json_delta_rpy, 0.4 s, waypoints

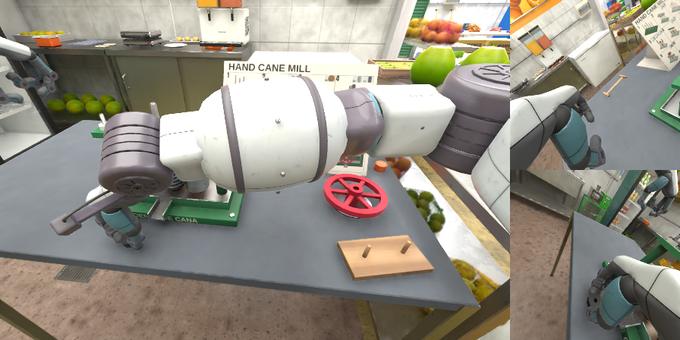R 531 299 21, -1 0 -100, 46 89 -1, 24, tips 22 37 152, 34 81 154, 9 80 154. L 742 616 215, 0 0 -100, -97 26 0, 17, tips 25 -32 134, 25 -84 136, 9 -54 93. Base. Head 7 36. Camera 279 11 396, 80 11 -59, 13 -99 0

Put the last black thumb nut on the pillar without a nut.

{"right": {"position": {"x": 1.0, "y": 0.1, "z": 9.0}, "grip": 0.07, "thumb": {"thumb_x": 1.4, "thumb_y": 19.1, "thumb_z": -6.0}, "index": {"index_x": -2.2, "index_y": -12.7, "index_z": -3.1}, "middle": {"middle_x": -1.0, "middle_y": -10.9, "middle_z": -4.0}}, "left": {"thumb": {"thumb_x": 0.1, "thumb_y": -0.2, "thumb_z": 0.0}, "index": {"index_x": 0.1, "index_y": -0.9, "index_z": 0.1}, "middle": {"middle_x": 0.0, "middle_y": -0.2, "middle_z": -0.7}}, "base": {"forward": 0.0, "left": -0.1, "turn_left": 0.0}, "head": {"pan": 0.2, "tilt": 0.0}}
